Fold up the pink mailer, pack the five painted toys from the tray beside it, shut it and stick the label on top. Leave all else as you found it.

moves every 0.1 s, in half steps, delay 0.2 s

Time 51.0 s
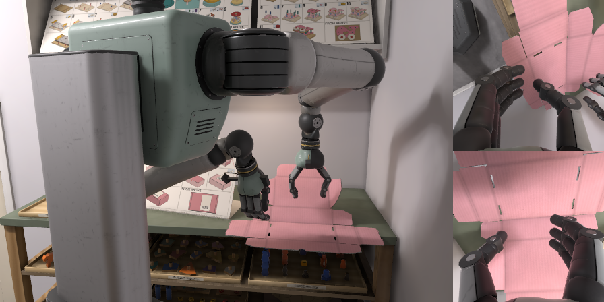C514 R563606533500600500402500519070t500455645i523543646m500543646r477543646e574508465 L523608499529591528552460575014t500517645i523485646m500485647r477485647e425590491

R478498534502494501500 B494498485
R479498529503496499500 B495498486
R482496522501496498500 B496499489
R488498516 B497499492
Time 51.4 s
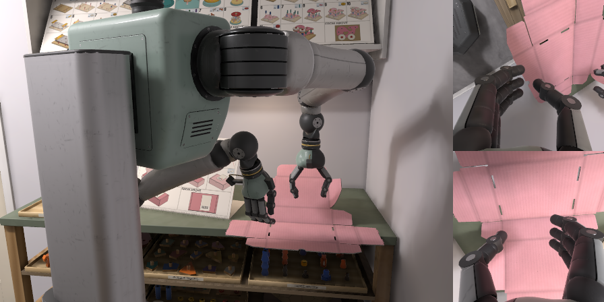C514 R563607533500600500402500519070t500455645i523543646m500543646r477543646e569509464 L526608493531591526556460573014t500517645i523485646m500485647r477485647e427590489

R491498511500498500500 B498499494
R494498506
hold
hold
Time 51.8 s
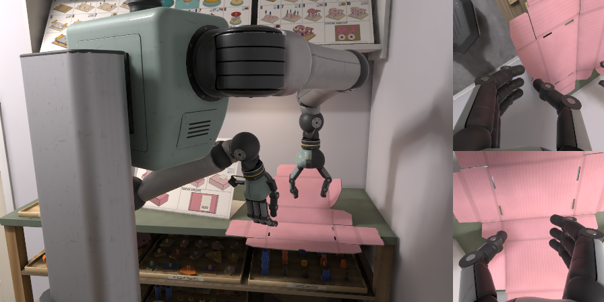C514 R563606532500600500402500519070t500455645i523543646m500543646r477543646e566509464 L527608490531591526558460571014t500517645i523485646m500485647r477485647e428590489

hold
hold
hold
Le499496522
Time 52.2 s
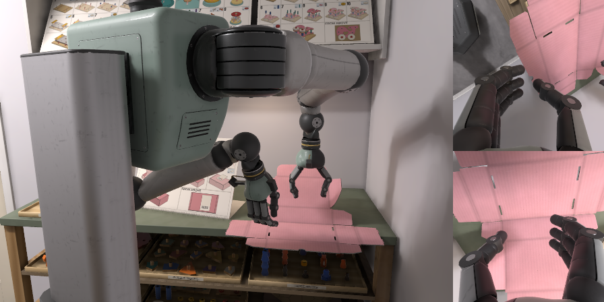C514 R563606533500600500402500519070t500455645i523543646m500543646r477543646e566509464 L527608490531591526558460571014t500517645i523485646m500485647r477485647e428590489

Le497492542
Le499490546
Le501490542
Le504488541
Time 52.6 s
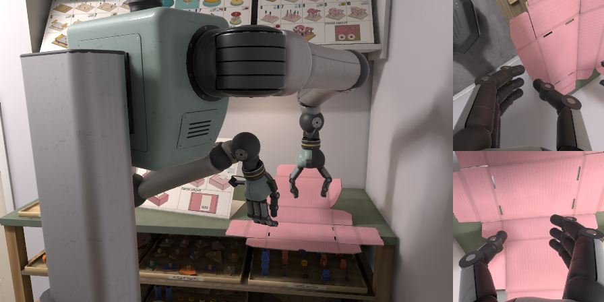C514 R563606533500600500402500519070t500455645i523543646m500543646r477543646e566509464 L527608490531591526558460571014t500517645i523485646m500485647r477485647e428589496

L498498499e508486539
Le510484538
Le514484536
L497500501e518484533
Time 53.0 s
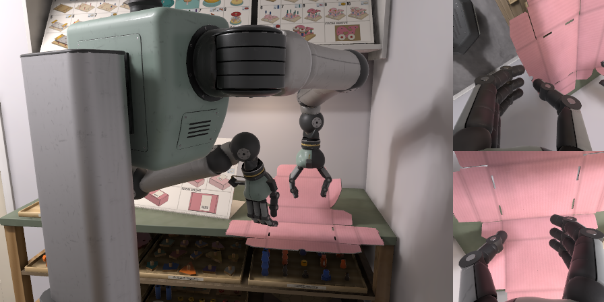C514 R563606533500600500402500519070t500455645i523543646m500543646r477543646e566509464 L527608490532591526558460571014t500517645i523485646m500485647r477485647e429585505

Le520482533
Le524480530
Le527478529
Le530476529
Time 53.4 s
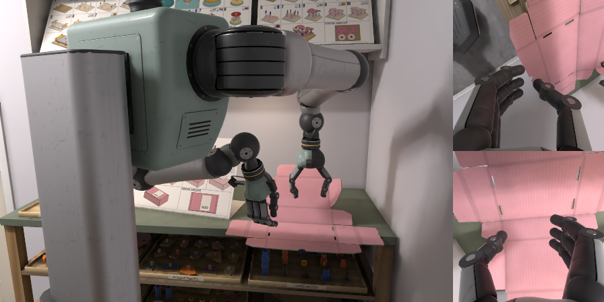C514 R563606533500600500402500519070t500455645i523543646m500543646r477543646e566509464 L527608490532591525558460571014t500517645i523485646m500485647r477485647e434581513

Le533474526
L498498499e536474525
Le537472524
Le542466524
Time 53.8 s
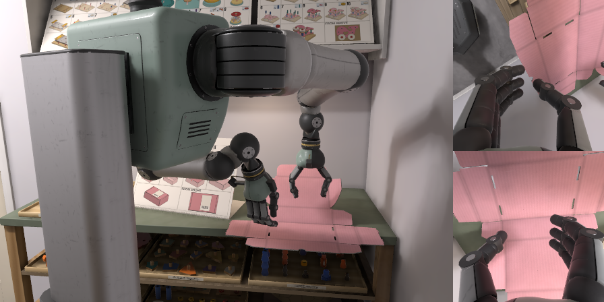C514 R563606533500600500402500519070t500455645i523543646m500543646r477543646e566509464 L527608490532591525558460571014t500517645i523485646m500485647r477485647e441575520

L498498499e544464521
Le546460520
Le538466515
hold
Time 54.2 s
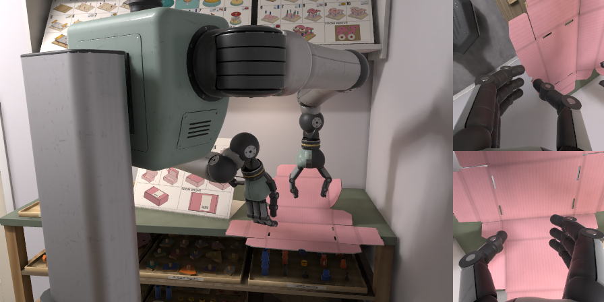C514 R563606533500600500402500519070t500455645i523543646m500543646r477543646e566509464 L527608490532591525558460571014t500517645i523485646m500485647r477485647e450566526

hold
hold
hold
L500496500
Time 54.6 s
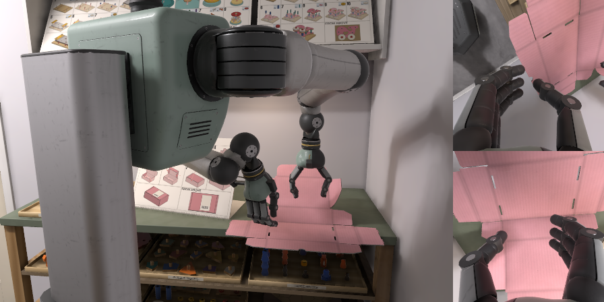C514 R563606533500600500402500519070t500455645i523543646m500543646r477543646e566509464 L527608490532591525558460571014t500517645i523485646m500485647r477485647e453564527

L504494500504498498500
L509492501506498497500
L515488502508498493500e505498499
L521482500509498492500e505498499
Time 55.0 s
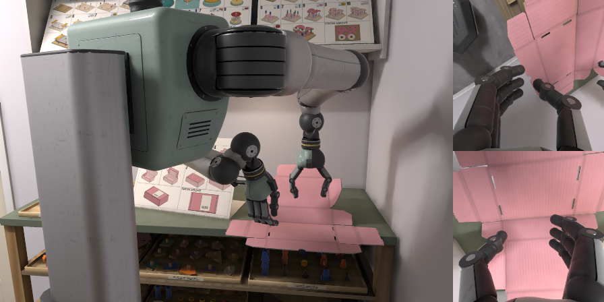C514 R563606533500600500402500519070t500455645i523543646m500543646r477543646e566509464 L529607490533590529556457570014t500517645i523485646m500485647r477485647e454563527

L526478499513498489500e510494499
L532474497515498486500e514490499
L538472494514500483500e514490499
L543468490514502480500e517488498
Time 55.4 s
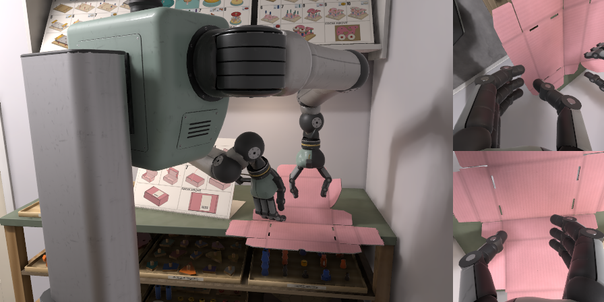C514 R563606533500600500402500519070t500455645i523543646m500543646r477543646e566509464 L535603490539584537552447567014t500517645i523485646m500485647r477485647e457560527

L545466482516502477500e519486499
L547464474515504474500e519484499
L549466466511508474500e521482500
L548470461509512473500e519482499
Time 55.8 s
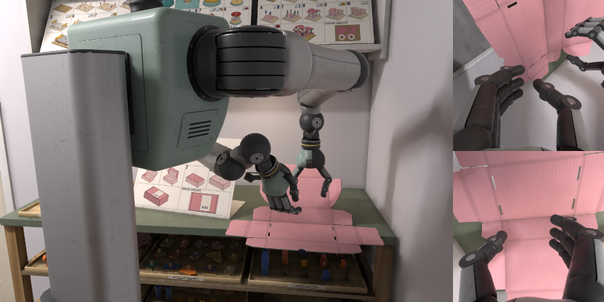C514 R563606533500600500402500519070t500455645i523543646m500543646r477543646e566509464 L546596487553571546542431559014t500517645i523485646m500485647r477485647e463556528

L544474452506516473500e519480499
L541480445503518474500e519478499
L536486438500522477500e521476500
L528496435495524481500e520474502
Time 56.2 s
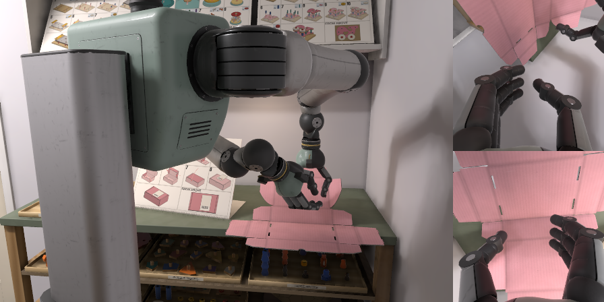C514 R563606533500600500402500519070t500455645i523543646m500543646r477543646e566509464 L557590477571557543533421551014t500517645i523485646m500485647r477485647e469549527

L521504436492526486500e518472501
L510514439489528491500e519468504
L501522445488526497500e518466506
L491530456485524505500e513468505
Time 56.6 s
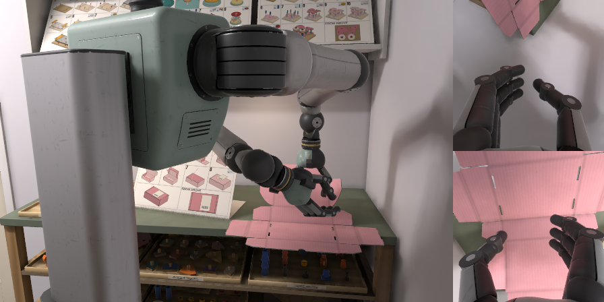C514 R564606533500600500402500519070t500455645i523543646m500543646r477543646e566509464 L562591463583549525533419548014t500517645i523485646m500485647r477485647e475541527

L483538465484522512500e512464507
L473544480485518519500e512460507
L464544495486512524500e511458509
L457544510487506530500e511456509
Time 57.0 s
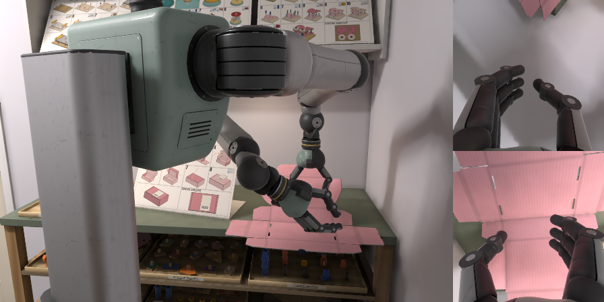C514 R564606533500600500402500519070t500455645i523543646m500543646r477543646e566509464 L558601455581559505549429551014t500517645i523485646m500485647r477485647e479532527

L451544525490500533500e510454506
L448540539494494534500e509456505
L446532550497488533500e507458504
L446526557500484532500e506460501
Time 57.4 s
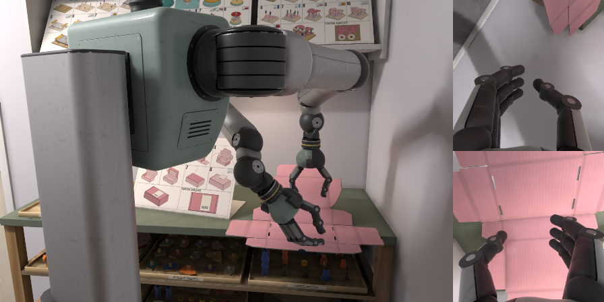C514 R564606533500600500402500519070t500455645i523543646m500543646r477543646e566509464 L547611461565576501563446556014t500517645i523485646m500485647r477485647e482523528

L451518562504480530500e508462498
L452510563506478526500e506464497
L455504562508478523500e504468500
L460500558510478519500e505474499
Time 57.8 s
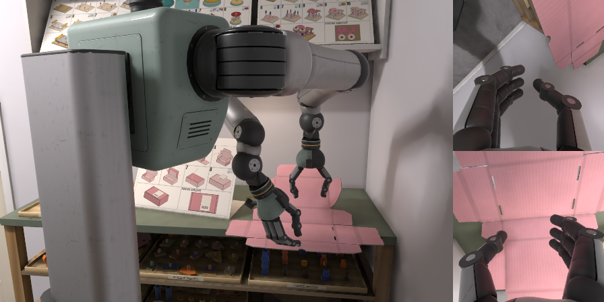C514 R563606533500600500402500519070t500455645i523543646m500543646r477543646e566509464 L538615473549587510564457563014t500517645i523485646m500485647r477485647e483514529

L465496549509480517500e505478496
L472492541509484512500e503482502
L477494533507488508500e499486497
L483496522506490506500e502492497
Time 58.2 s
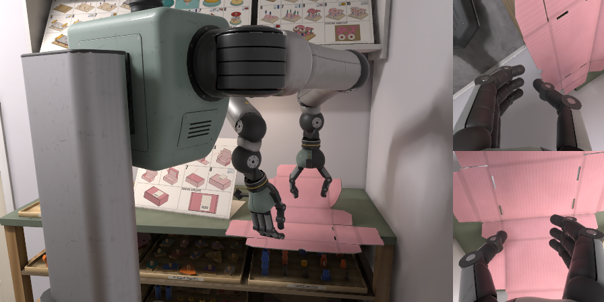C514 R564606533500600500402500519070t500455645i523543646m500543646r477543646e566509463 L530614485535591522560460569014t500517645i523485646m500485647r477485647e484509528

L491496511
L497498501501498503500
L498498499
hold
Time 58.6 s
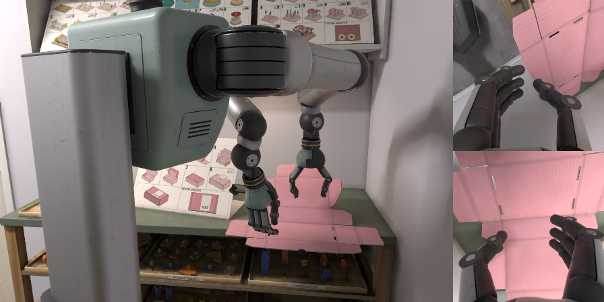C514 R564606533500600500402500519070t500455645i523543646m500543646r477543646e566509463 L528614488531592525558460571014t500517645i523485646m500485647r477485647e484508528

hold
R503540483507500500500 L512536503503480499500t500502500i500498500m500498500r500498500
R509580468512500500500 L525566505503464499500t500506500i500494500m500494500r500494500
R512594463513500501500 L521550500503474499500t500509500i500491500m500491500r500491500
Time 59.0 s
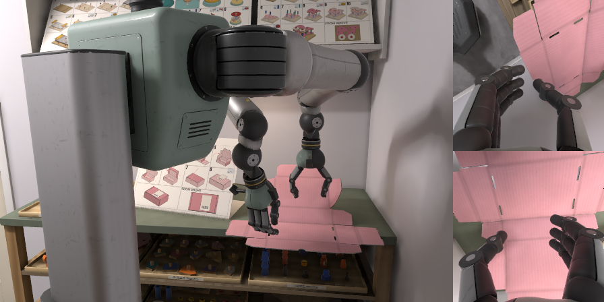C514 R564612531500600503402500519070t500455645i523543646m500543646r477543646e568511462 L529619489529591529551460576015t500517645i523484646m500484647r477484647e486511526

R512582472512500500500 L507516500t500511500i500489500m500489500r500489500
R505566484507500500500 Lt500511500i500490500m500490500r500490500
R499546497
R498534499
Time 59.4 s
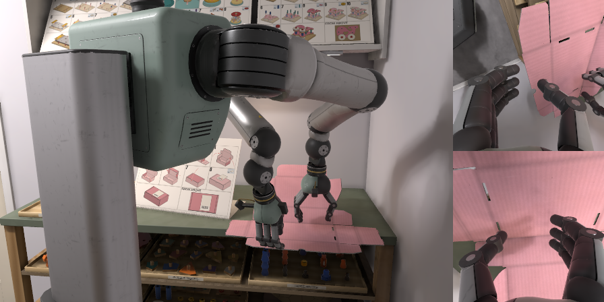C514 R567628526500600510402498519070t500455645i523543646m500543646r477543646e573521454 L532623489526591532545459579036t500527645i523474646m500474647r477474647e488516521

R498522499 L497502501
R499514497 L502518504
L508538507e491536504
Ri500500501 L509548512e483552509
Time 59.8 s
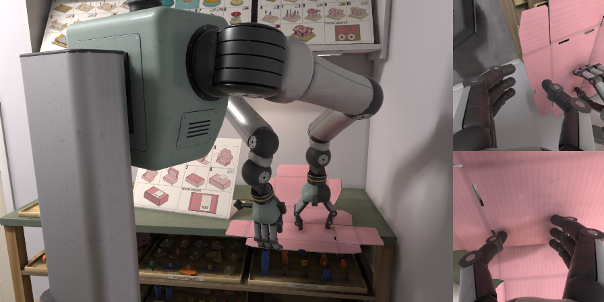C514 R566632527500600510402498519070t500455645i523543646m500543646r477543646e572524455 L531625489527591532545459579043t500532645i523470646m500470647r477470647e488518521

L507544516e477556512
Ri500500502 L508524523e475538520
L507506532e480512523
L509498537
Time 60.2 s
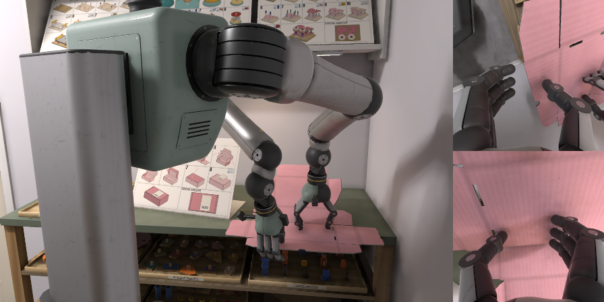C514 R566632527500600509402498519070t500455645i523543646m500543646r477543646e572524455 L534634494526591532545459579044t500532645i523470646m500470647r477470647e483528524

Ri500500502 L508492535
L506468529
L501446522
L506436526
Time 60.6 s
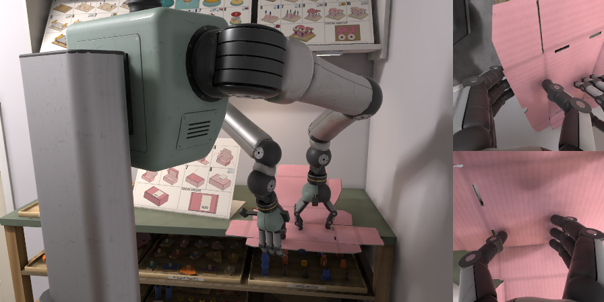C514 R567631527499600509402497519070t500455645i523543646m500543646r477543646e572524455 L535631500526591532545459579044t500532645i523468647m500470647r477470647e481525528

Ri500500502 L511438534i500504500
L515450546i500505499
L517462558i500508499m500503499
L517478563i500511498
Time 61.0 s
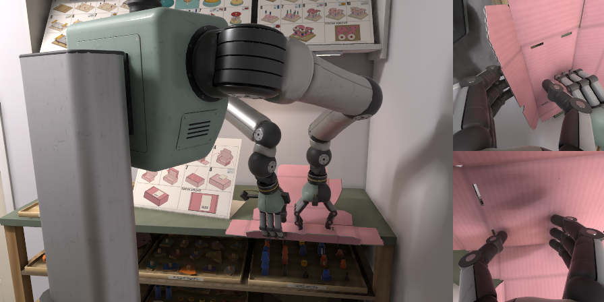C514 R567631527499600510402497520070t500455645i523543647m500543646r477543646e572524455 L537620507527591532545459579046t500532645i523463648m500468647r477470647e478517534

L516494565i500513498m500504499
Rt500501500 L511506553i500515498
L508508535500500500500i500516497m500501500
L498496496494502503500i500516497m500499500
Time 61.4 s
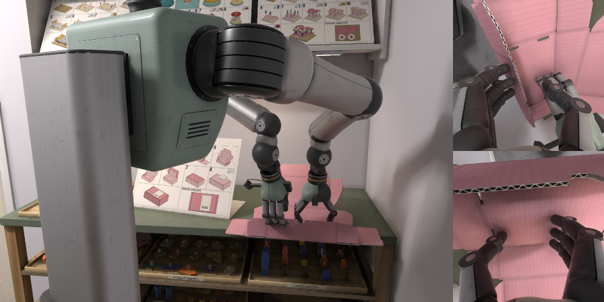C514 R567631527499599510402497520070t500455645i523543647m500543646r477543646e572524455 L540618519526591531545460580043t500532645i523464647m500471646r477470647e474515539

L487480458486504508500i500513497
L469462438481510510500i500508499e492474509
L455456437476514509500e482456520
Ri500500501 L466470459483510506500i500501500
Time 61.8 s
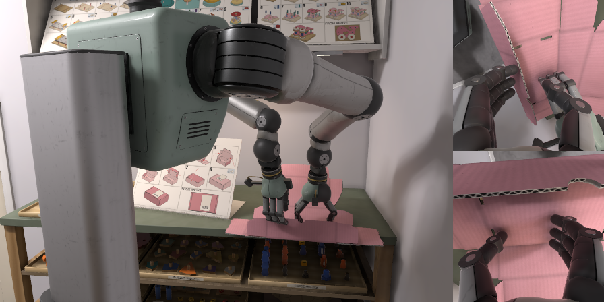C514 R567631527499599510402497520070t500455645i523543647m500543646r477543646e572524455 L537614512522595522549470581044t500532645i523478645m500470646r477470647e472512540

Rt500501501 L486488485i500494501
Li500491502
hold
Li500495501
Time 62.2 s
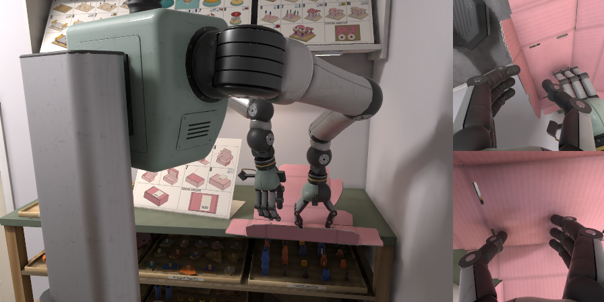C514 R567631527499599510402497520070t500455645i523543647m500543646r477543646e572524455 L533610507521597514554477581044t500532645i523473646m500470646r477470647e470508542

hold
L498500499
L499500497
Rt500501500
hold
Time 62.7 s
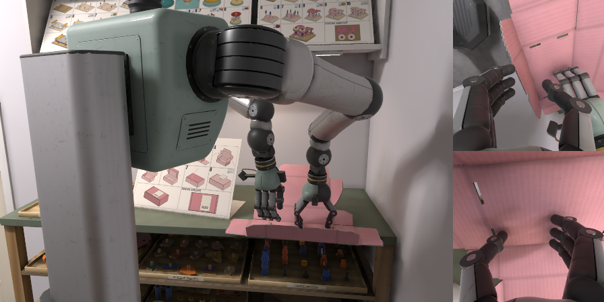C514 R567631527499599510402497520070t500456645i523543647m500543646r477543646e572524455 L533611507521597514554477581044t500532645i523470647m500470646r477470647e470508542

L500500500
hold
Rt500500499 L479498492494490503500t500503500i500496500m500496500r500496499
L442498480483472509500t500507500i500493500m500493500r500493499
L418498474479460513500t500510500i500490500m500490500r500490500
Ri500500501 L411500470476456514500t500512500i500489500m500489500r500489500
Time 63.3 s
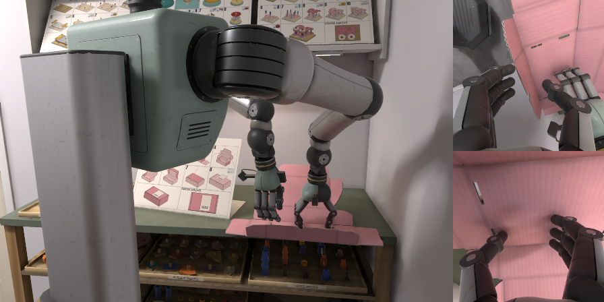C514 R567631527499599510402497520070t500456645i523543647m500543646r477543646e572524455 L530611505518598511549481585047t500533645i523469646m500469646r477469646e468510544

L419508456480464511500t500512500i500488500m500488500r500488500
L433520436489480507500t500513500i500488500m500488500r500488500
L457536438t500513500i500488500m500488500r500488500
Rt500501501i500501501 L483550462t500513500i500488500m500488500r500488500e513536485
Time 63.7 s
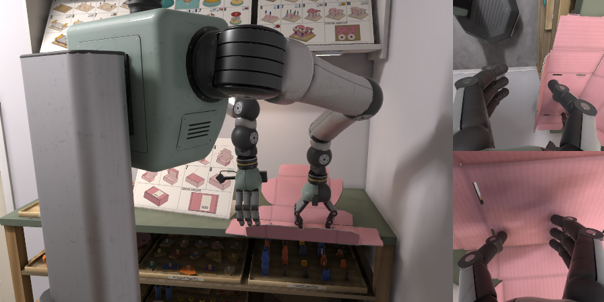C514 R567631527499599510402497520070t500455644i523543646m500543646r477543646e572524455 L512612497508600499524499597072t500545645i523456647m500456646r477456646e461515548

L501554487t500513500i500488500m500488500r500488500e510530487
Rt500501501 L504556493t500512500i500488500m500488500r500488500
L509542512t500512500i500489500m500489500r500489500
L518516545t500510500i500490500m500489500r500490500
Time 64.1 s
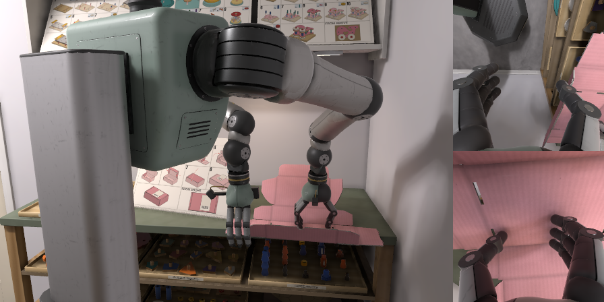C514 R567631527499599510402497520070t500456645i523543646m500543646r477543646e572524455 L508623490507600499523499597101t500560645i523441647m500441647r477441647e464523545

L530492561t500508501i500492500m500491500r500492500
L544476555t500506500i500494500r500494500
L556474535t500506499r500497500
L567480508t500507498
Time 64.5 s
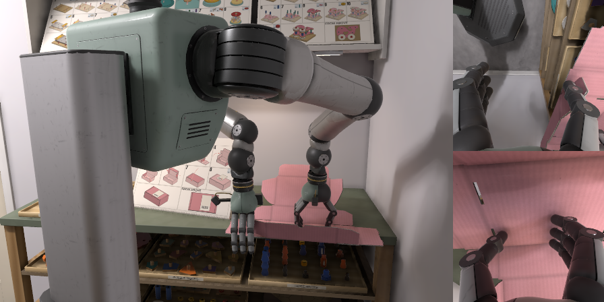C514 R567631527499599510402497520070t500455645i523543646m500543646r477543646e572524455 L513625499507600499523500597126t500571646i523428647m500427647r477428647e461521547

L566492482t500507497
L559502465
L544512456e548508456
L532518452
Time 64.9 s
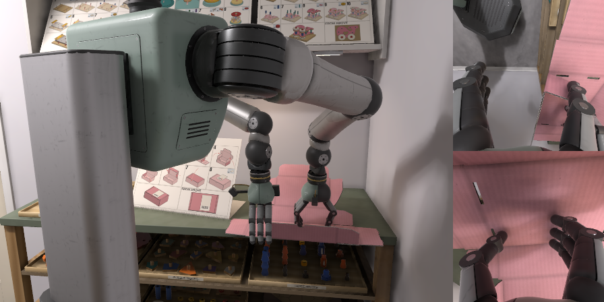C514 R567631527499600510402497520070t500455645i523543646m500543646r477543646e572524455 L527622500507600499523500597126t500577644i523426647m500426647r477426647e471521540

L509508477t500499501
L475488523
L448480551t500497502
L429486547t500497502
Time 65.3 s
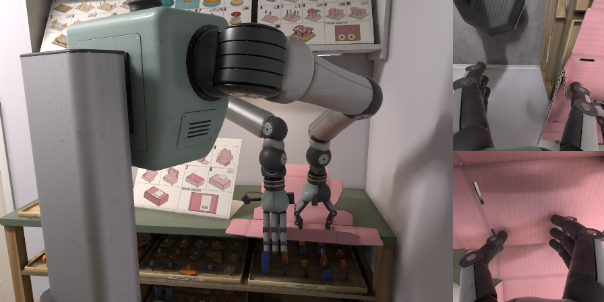C514 R567631527499599510402497520069t500456645i523543646m500543646r477543646e572524455 L532624493507600499523499597126t500579643i523426647m500426647r477426647e473521538

L425496547494496494500
L433500565485492487500
Ri500500501 L448504583479488481500
L465504593474486478500t500499500e357502552
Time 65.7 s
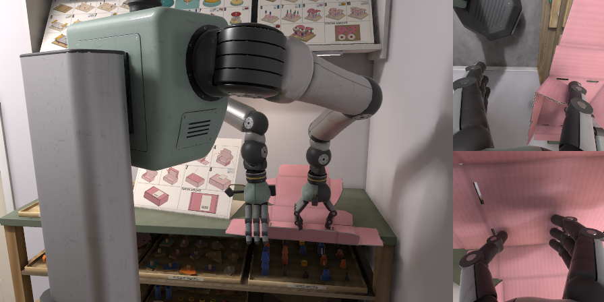C514 R567631527499599510402497520069t500456645i523543646m500543646r477543646e572524455 L516622507512599494520503598126t500577645i523426647m500426647r477426647e453520552

L480504599474486478500
L498504600476486477500
Rt500500499 L513508593479488481500
L523512585485492487500
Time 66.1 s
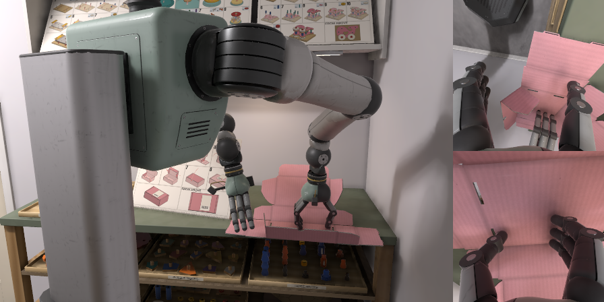C514 R566631527500600510402498520070t500455645i523543646m500543646r477543646e572524455 L512623528529593478511519597126t500575645i523426647m500426647r477426647e426521560

Ri500500502 L534508561492496491500
Rt500501500 L543504522
Ri500501502 L539492492
L524474470
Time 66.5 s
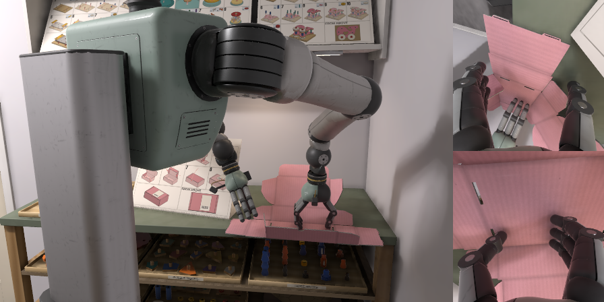C514 R566631527499600510402497520071t500455644i523542646m500543646r477543646e572524455 L517625541537589472510527596126t500576645i523426647m500426647r477426647e426524559

L518460457
L523458448
L534466448500502500500e534486497
Rt500501501 L550478453500506500500
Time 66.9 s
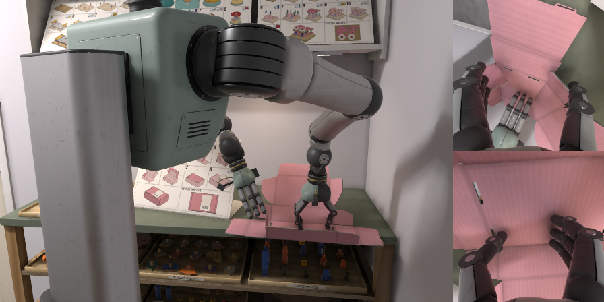C514 R566631527499600510402497520070t500455644i523542647m500543646r477543646e572524455 L523619535537589473509526596126t500577645i523426647m500426647r477426647e429522559

L558492467500512500500t500498501
Ri500502501 L560510484499516502500
L553522500500514500500
L545530510
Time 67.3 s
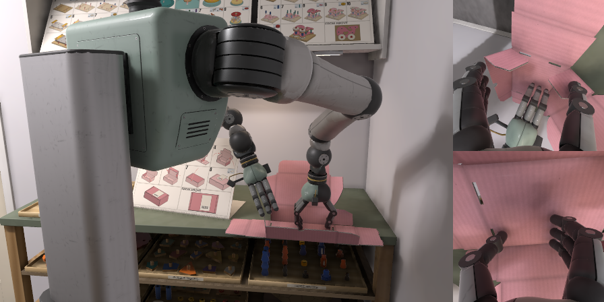C514 R566631527499599510402497520070t500456645i523543647m500543646r477543646e572524455 L533616527535589470515526595126t500577645i523426647m500426647r477426647e442521556

L515514506t500499500
L470482492t500499500
L434468490500494500500
L419478500500484500500
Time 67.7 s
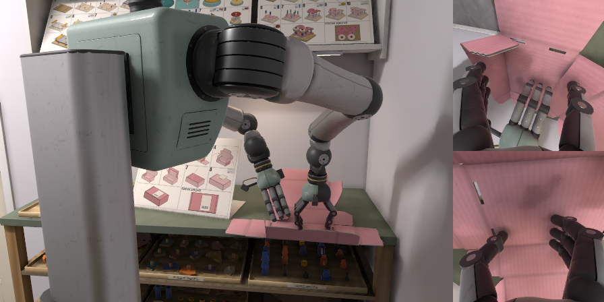C514 R567631527499600510402497520069t500456645i523543647m500543646r477543646e572524455 L540619527533589469519526595126t500575645i523426647m500426647r477426647e445522555

L413492503t500501500e414492522
L406498499498506499500e424488516
L429500496498516499500
L465500496
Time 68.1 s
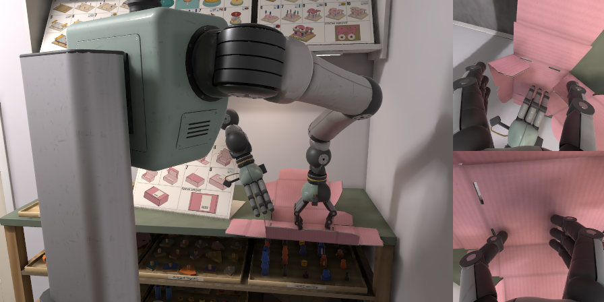C514 R567631527499600510402497520069t500456645i523543647m500543646r477543646e572524455 L522615527536589471513526596126t500575645i523426647m500426647r477426647e426520560

hold
Rt500500499
hold
hold
